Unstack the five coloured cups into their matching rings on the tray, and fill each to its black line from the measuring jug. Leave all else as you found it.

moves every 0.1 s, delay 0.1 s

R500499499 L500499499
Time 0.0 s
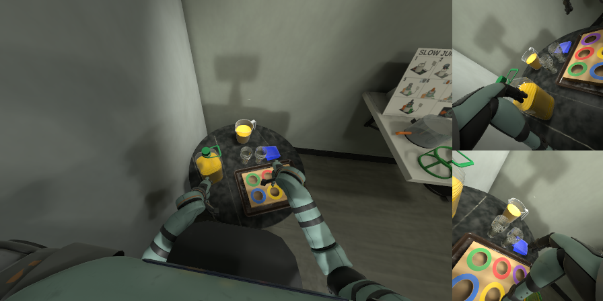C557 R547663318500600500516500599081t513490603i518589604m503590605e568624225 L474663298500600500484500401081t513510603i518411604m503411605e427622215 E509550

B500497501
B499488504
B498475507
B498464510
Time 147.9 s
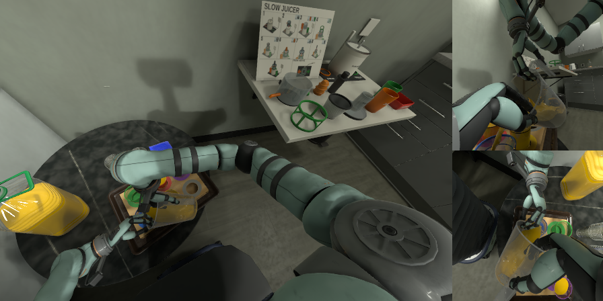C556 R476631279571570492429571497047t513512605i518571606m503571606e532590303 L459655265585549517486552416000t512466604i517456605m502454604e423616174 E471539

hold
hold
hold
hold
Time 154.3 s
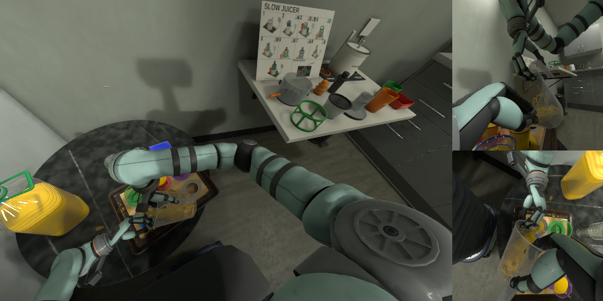C556 R476631279572569492430572497047t513513605i518571606m503572606e531589303 L459655265586549516486552416000t512466604i517456605m504455604e422616174 E471539

R504497499500500505500 L503495499500500503500
R507498500500500506500 L504495500500500506500
R508499500500501507500 L504495500500500507500
R507499500500501507500 L504495500500500506500
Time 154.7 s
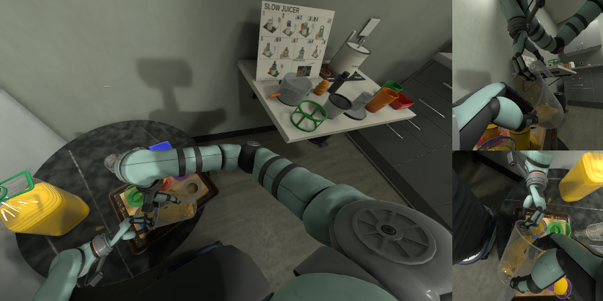C556 R478631279568573492427568496046t513513605i518571606m503572606e535591303 L460654265584553516484551416000t512466604i517456605m504455604e422615173 E471539

R505498499500500506500 L504496500500500505500
hold
R501498499
hold
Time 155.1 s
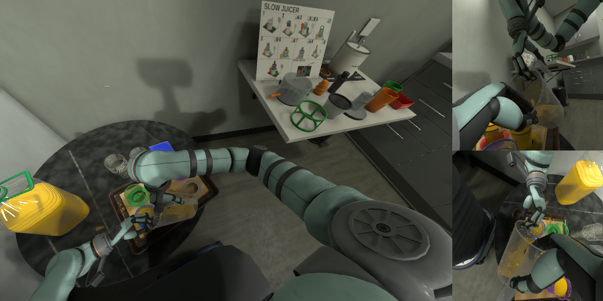C556 R479632279563577491422563496046t513513605i518571606m503572606e540593303 L460653265580558516481550416000t512466604i517456605m504455604e420614172 E471539

hold
hold
hold
hold
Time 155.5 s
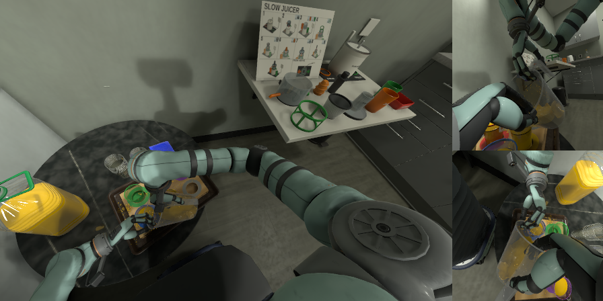C556 R480632279563577491422563496046t513513605i518571606m503572606e540593303 L460653265580558516481550416000t512466604i517456605m504455604e420614172 E471539

hold
Lt504471484m500507497
hold
hold
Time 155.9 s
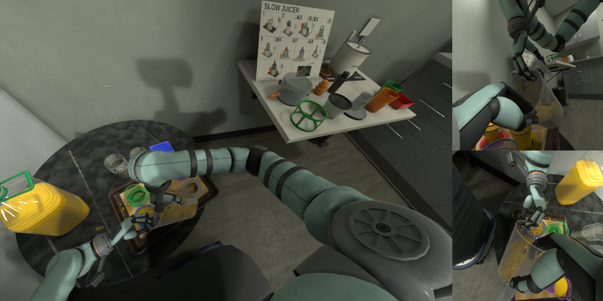C556 R480632279563577491422563496046t513513605i518571606m503572606e540593303 L460653265580558516481550416000t512466604i517456605m504455604e420614172 E471539

hold
hold
hold
hold
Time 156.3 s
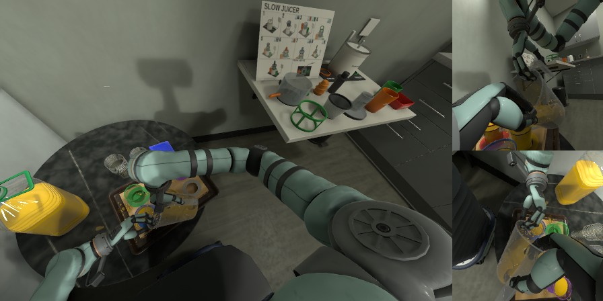C556 R480632279563577491422563496046t513513605i518571606m503572606e540593303 L460653265580558516481550416000t512466604i517456605m503454604e420614172 E471539

hold
hold
hold
hold
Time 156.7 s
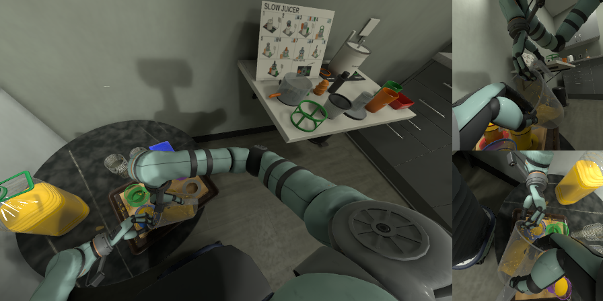C556 R480632279563577491422563496046t513513605i518571606m503572606e540593303 L460653265580558516481550416000t512466604i517456605m503455604e420614172 E471539

hold
hold
hold
hold
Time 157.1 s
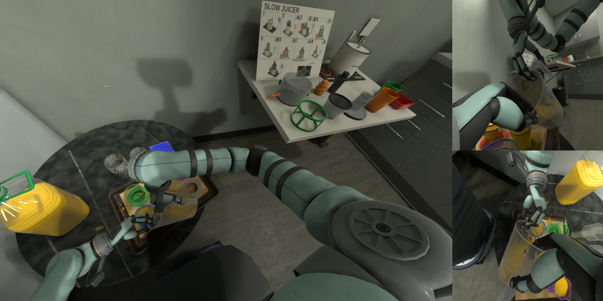C556 R480632279563577491422563496046t513513605i518571606m503572606e540593303 L460653265580558516481550416000t512466604i517456605m503455604e420614172 E471539

hold
Rt502527493i499490499
hold
hold
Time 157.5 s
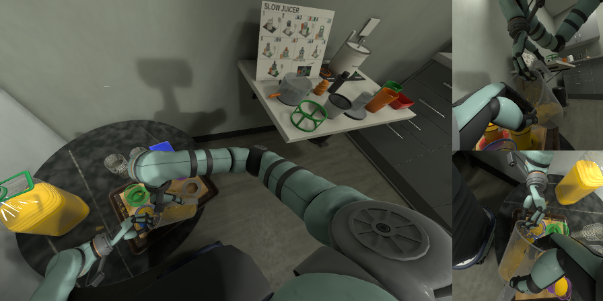C556 R480632279563577491422563496046t513513605i517571606m503572606e540593303 L460653265580558516481550416000t512466604i517456605m503455604e420614172 E471539

hold
hold
hold
hold
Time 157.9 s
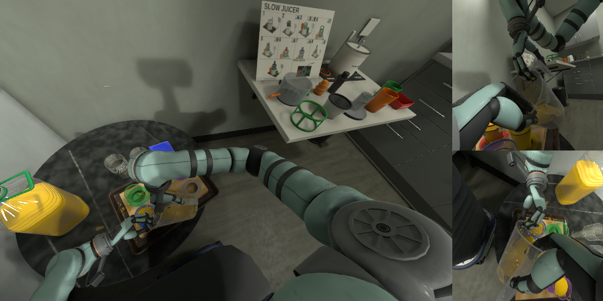C556 R480632279563577491422563496046t513513605i517571606m503572606e540593303 L460653265580558516481550416000t512466604i517456605m503454604e420614172 E471539

hold
hold
hold
hold
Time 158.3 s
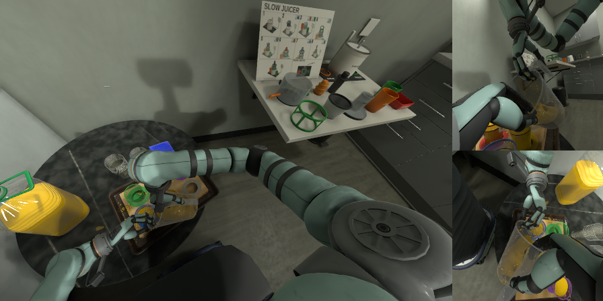C556 R480632279563577491422563496046t513513605i517571606m503572606e540593303 L460653265580558516481550416000t512466604i517456605m503454604e420614172 E471539

hold
hold
hold
hold
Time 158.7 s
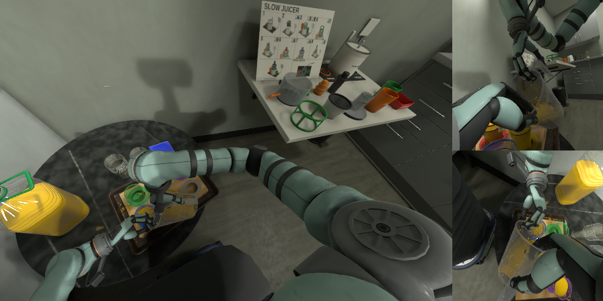C556 R480632279563577491422563496046t513513605i517571606m503572606e540593303 L460653265580558516481550416000t512466604i517456605m503454604e420614172 E471539

hold
hold
hold
hold
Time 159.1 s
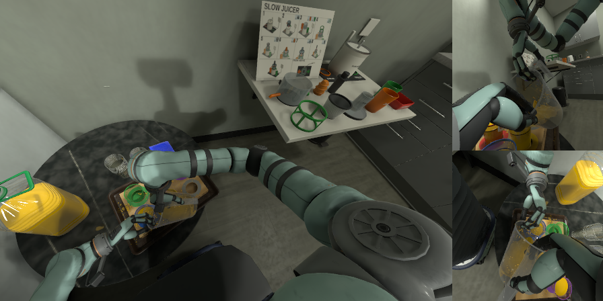C556 R480632279563577491422563496046t513513605i517571606m503572606e540593303 L460653265580558516481550416000t512466604i517456605m503455604e420614172 E471539

hold
hold
Rt501527494i501490500
hold
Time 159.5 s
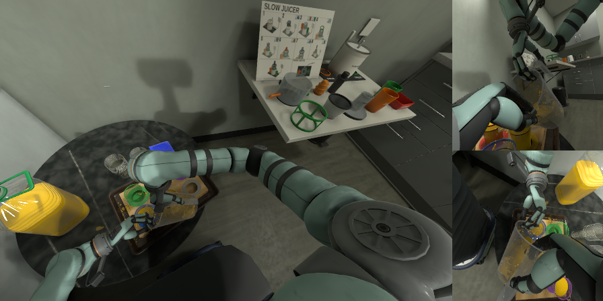C556 R480632279563577491422563496046t513513605i517571606m503572606e540593303 L460653265580558516481550416000t512466604i517456605m503454604e420614172 E471539

hold
hold
hold
hold
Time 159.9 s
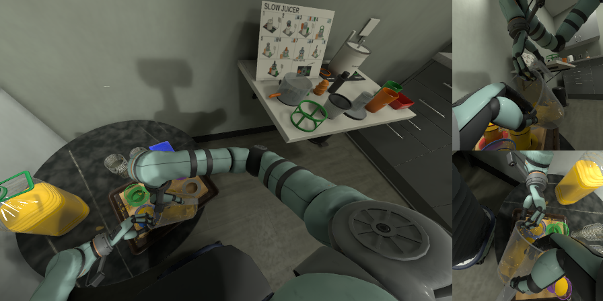C556 R480632279563577491422563496046t512513605i517571606m503572606e540593303 L460653265580558516481550416000t512466604i517456605m503454604e420614172 E471539

hold
hold
hold
Lt504479490i499513494m501505497
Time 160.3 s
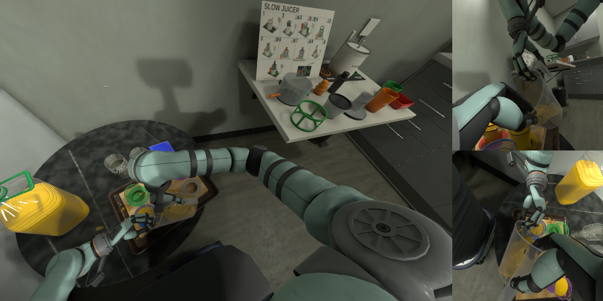C556 R480632279563577491422563497046t512513605i517571606m503572606e540593303 L460653265580558516481550416000t512466604i517456605m503455604e420614172 E471539

Lt501494498i500504498m500502499
Lt500501500i500499500m500499500
Lt500501500i501499500m499498500
Lt500501499i500498500m500497500
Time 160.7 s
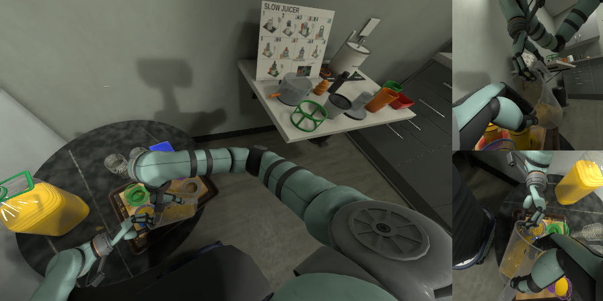C556 R480632279563577491422563497046t512513605i517572606m503572606e540593303 L460653265580558516481550416000t511468604i517456605m503454604e420614172 E471539

Lt500502499i500497500m500497500
Rt503526493 Lt501505500i500494500m500495501
Li501494500
hold
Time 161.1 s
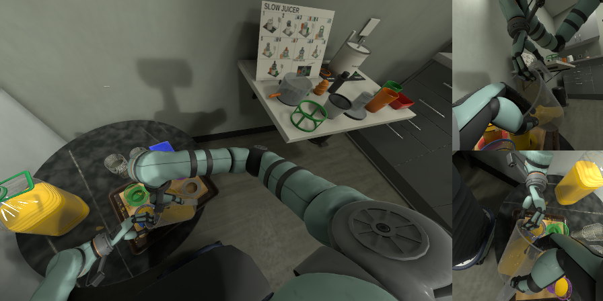C556 R479632279562578491422562496046t512514605i517572606m503572606e540594303 L461653265580558516481550416006t511470604i517452605m503451604e420614172 E471539

hold
Rt501524494
hold
hold
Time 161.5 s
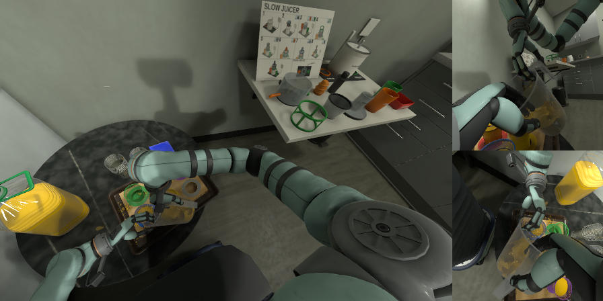C556 R479632279562578491422562496045t514515605i517572606m503572606e540594303 L461653265580558516481550416013t512474604i518448605m503448605e420614172 E471539

hold
hold
hold
Rt499523494
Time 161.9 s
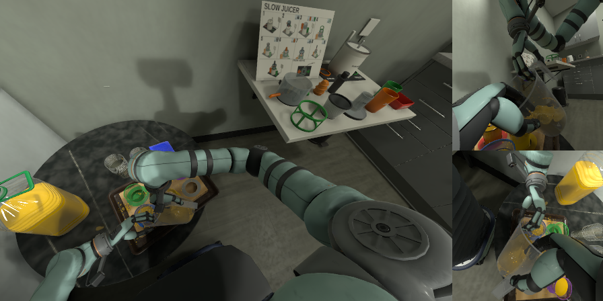C556 R479632279562578491422562497045t514515605i517572606m503572606e540594303 L461653265580558516481550416013t512474604i518447605m503448605e420614172 E471539

L501499500
hold
L501498500
hold
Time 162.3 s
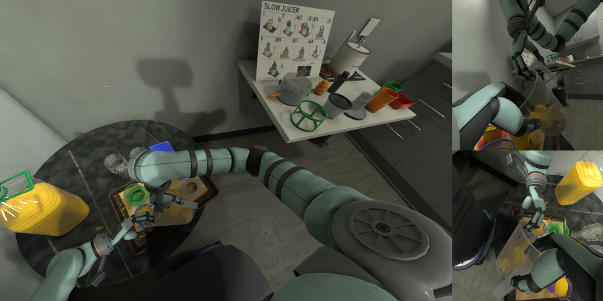C556 R479632279562578491422562497045t513515605i517572606m503572606e540594303 L461653265580558516481550416013t512474604i518447605m503448605e420614172 E471539

hold
hold
hold
hold
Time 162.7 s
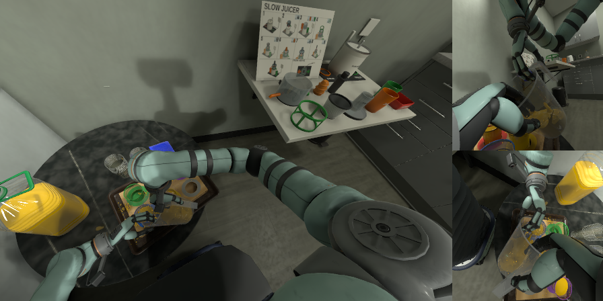C556 R479632279562578491422562497045t512515605i517572606m503572606e540594303 L461653265580558516481550416013t512474604i518447605m503448605e420614172 E471539

hold
hold
hold
Rt502528492i500483497m501479495
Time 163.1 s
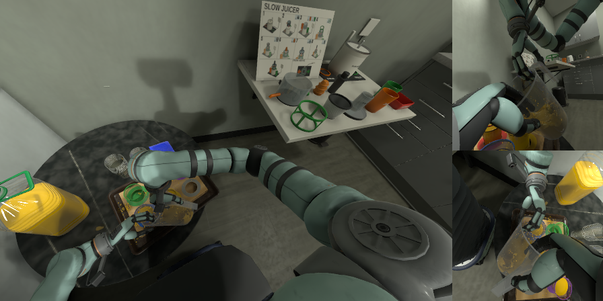C556 R479632279562578491422562497044t512515605i517572606m503572606e540594303 L461653265580558516481550416013t512474604i518447605m503448605e420614172 E471539

hold
hold
hold
hold
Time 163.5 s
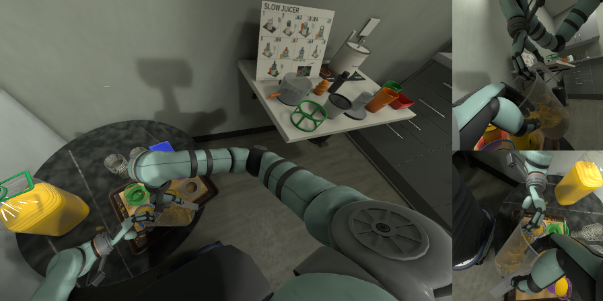C556 R479632279562578491422562497043t512514605i517570605m504570606e541594303 L461653265580558516481550416013t512474604i518447605m503448605e420614172 E471539

Rt503530491m500482496
hold
hold
hold
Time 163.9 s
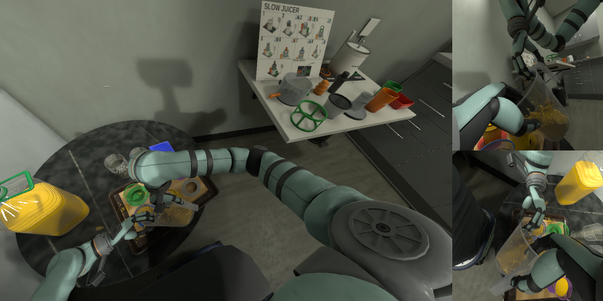C556 R479632279562578491422562497043t513514605i517570605m504570606e541594303 L461653265580558516481550416013t512474604i518447605m503448605e420614172 E471539

hold
hold
hold
hold
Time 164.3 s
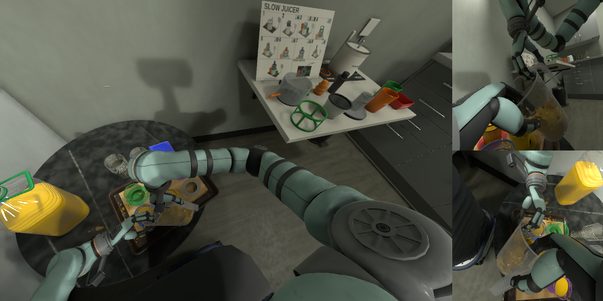C556 R479632279562578491422562497043t513514605i517570605m504569606e541594303 L461653265580558516481550416013t512474604i518447605m503448605e420614172 E471539

hold
hold
hold
hold
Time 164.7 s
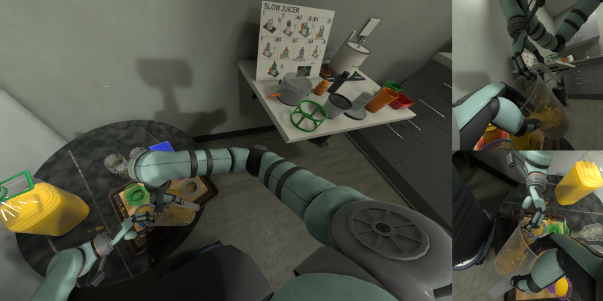C556 R479632279562578491422562497042t513515605i517570605m504569606e541594303 L461653265580558516481550416013t512474604i518447605m503448605e420614172 E471539

hold
hold
hold
hold
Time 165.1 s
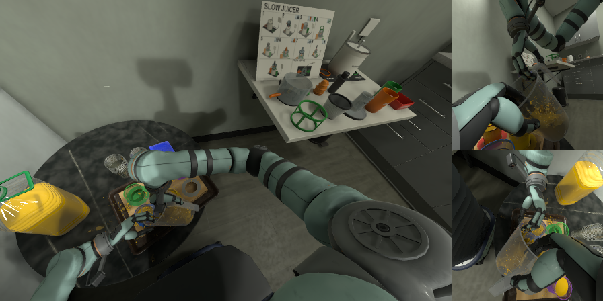C556 R479632279562578491422562497042t513515605i517570605m504569606e541594303 L461653265580558516481550416013t512474604i518447605m503448605e420614172 E471539

Lt500496500i500503500m500504500
Lt500495500i500504500m500505500
hold
Lt500496500i500504500m501500500
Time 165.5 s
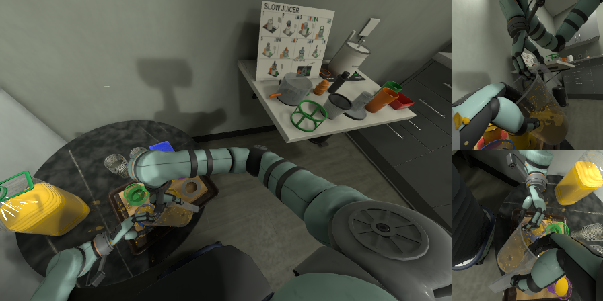C556 R479632279562578491422562497042t513515605i517569605m504569606e541594303 L461653265580558516481550416009t512471604i518449605m503450606e420614172 E471539

Lt500496500i500504500
Lt500496500i500499500
Lt500496500
Lt500499499i500503499m500502499
